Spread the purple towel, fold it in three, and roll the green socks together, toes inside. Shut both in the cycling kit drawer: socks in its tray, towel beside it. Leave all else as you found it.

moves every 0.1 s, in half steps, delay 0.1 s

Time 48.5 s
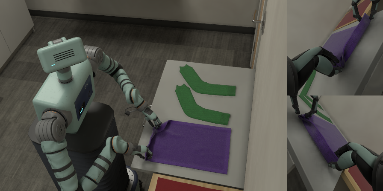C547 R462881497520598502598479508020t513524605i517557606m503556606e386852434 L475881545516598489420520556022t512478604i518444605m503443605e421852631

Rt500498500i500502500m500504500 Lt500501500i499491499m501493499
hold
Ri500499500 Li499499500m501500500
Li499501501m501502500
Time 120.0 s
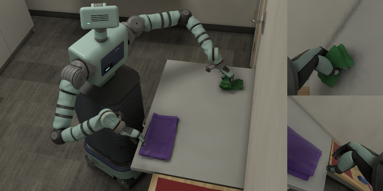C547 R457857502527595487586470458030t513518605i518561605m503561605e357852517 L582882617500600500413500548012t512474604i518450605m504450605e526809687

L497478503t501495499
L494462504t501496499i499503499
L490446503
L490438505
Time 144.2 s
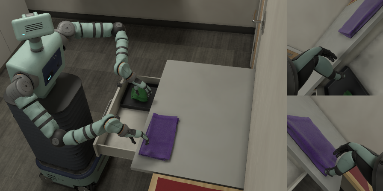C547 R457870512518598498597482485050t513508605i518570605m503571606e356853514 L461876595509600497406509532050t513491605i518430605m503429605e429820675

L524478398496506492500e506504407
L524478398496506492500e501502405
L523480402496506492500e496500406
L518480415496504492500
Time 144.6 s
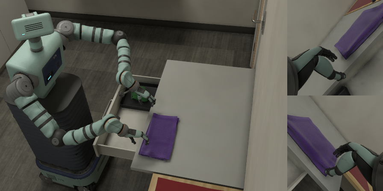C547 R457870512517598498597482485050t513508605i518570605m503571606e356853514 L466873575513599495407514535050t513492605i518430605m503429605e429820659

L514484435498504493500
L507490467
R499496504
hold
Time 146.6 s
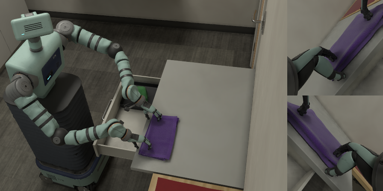C547 R459883513517598497597482482048t512509604i518570605m503570605e356856518 L473883559516598493410518541049t513491605i518430605m503430605e425826642

Ri500495500m500495500 Lt500496500i500505500m500506500
Rt500505500i500495500m500495500 Lt500496500i500505500m500506500
Ri500495500m500495500 Lt500496500i500506500m500506500
Rt500504500i500494500m500495500 Lt500496500i500506500m500506500
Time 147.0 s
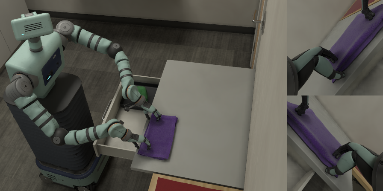C547 R459883513517598497597482482039t513512604i518564606m503564605e356856518 L473883559516598493410518541040t513489605i518436606m503436606e425826642

Rt500504500i500494500m500495500 Lt500495500i500506500m500506500
Rt500505500i500494500m500495500 Lt500495500i500506500m500506500
Ri500493500m500495500 Lt500495500i500507500m500506500
Rt500505500i500493500m500495500 Lt500494499i500507499m500507499
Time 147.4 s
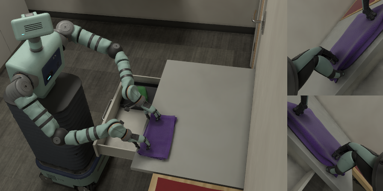C547 R459883514518598497597482482031t512515604i518559606m503560605e356856518 L473883559517598493410518541030t513485605i518442606m503442606e425826642

Rt500505500i500492499m500494500 Lt500494499i500508499m500507499
Rt500505500i500491499m500494500 Lt500495500i500508499m500507499
Rt500505500i500491499m500494500 Lt500496500
Rt500505500m500494500 Lt500496500i500506500m500505500
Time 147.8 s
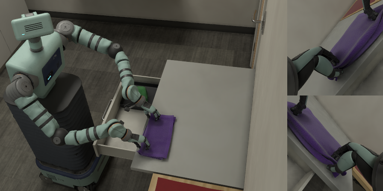C547 R459883514518598496597481482019t513521605i518552606m503554606e356856518 L473883559517598493410518541018t513479604i518449606m503449605e425826642

Rt500505500i500499499m500494500 Lt500495500i500507500m500505500
Rt500506500m500496500 Lt500495500i500508500m500506500
Rt500507499m500499499 Lt500494500i499510498m500501499
Rt500508500 Lt500494500i499504499
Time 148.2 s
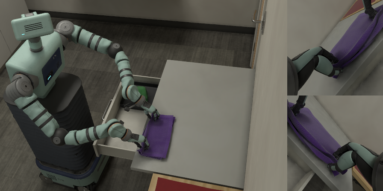C547 R459883514519598496597481482014t513524605i518551606m503551606e356856518 L473883559517598492410519541012t513476605i518452607m503451606e425826642

Rt500508499 Lt500493500i499502499
Rt500508498i499495499m500496499 Lt500492498i499509497m500504499
Rt501520492i499486495m500490497 Lt501480492i498517493m500509497
Rt503530485i499479491m501486495 Lt503469485i497524488m501513495
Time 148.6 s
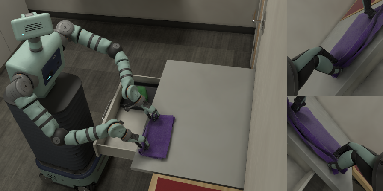C547 R459883514518598496597481482012t513527606i518552606m503553606e356856518 L473883559517598492410518541008t513474606i518455606m503450605e425826642

Rt503532483i499479490m501486494 Lt504466483i496524487m501512495
R497492497501498503500t503530484 L496490501500498500500
R499470497501496503500 L492468499500496500500e506482500
R501452498500494500500 L489452501500494500500m500510495e508472501
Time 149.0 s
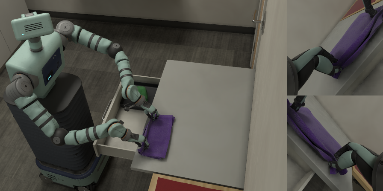C547 R459882514518598497597482483005t514531604i515548604m504549605e356856517 L473882559517598492410518540002t513471605i519458606m504455605e425826642

R499442497500494500500 L487442500500494500500i496524486e506474500
R497452501500494500500 L487452500500494500500e505482498
R497476501i501480491 L493476502
hold
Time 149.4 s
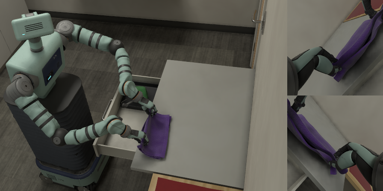C547 R459872513518598498598482487004t515531604i516548605m504548605e358852515 L471872558517598493408518536002t513471604i518457606m506456605e427820643

R499496502m500489495
Rt502530484
hold
Rm501489495
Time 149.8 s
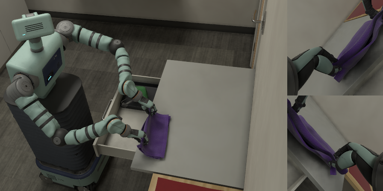C547 R460872513518598498598482487004t515531604i516548605m503548605e358852515 L471871558517598493408518536002t513471604i519457606m506456605e427820643

L496498505
R499496504
Ri500480490
hold
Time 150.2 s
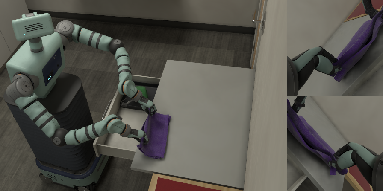C547 R460872513518598498598482487004t515531604i516548605m502547605e358852515 L471872559517598493408518535002t513471604i519457606m506456605e427820643

hold
hold
R493470508 L493470508
R486442516 L488442517
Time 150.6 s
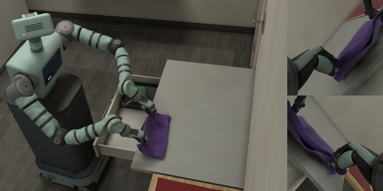C547 R459871513518598498598482487004t516531604i519547605m502547605e358852515 L471871559517598493408518536002t513471604i519457606m506456605e427820643

R480426529 L481428531
R475424542499500502500 L474426544501500503500
R470452562500500506500 L470452562502500505500
R468486576501500509500 L468486574504500508500e508486568
